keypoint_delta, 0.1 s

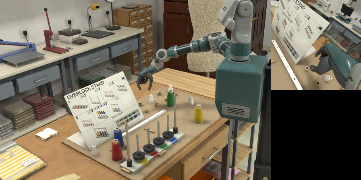R 10 771 1778, -7 96 -28, -97 -1 24, 23, tips 15 21 124, 15 73 125, 6 44 74, -10 40 66, -21 39 59. Base. Camera 941, -2 40 92, 100 6 0

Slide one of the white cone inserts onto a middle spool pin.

R532506542493500500489500517t500500500i500500500m500500500r500500500l500500499 B500500500
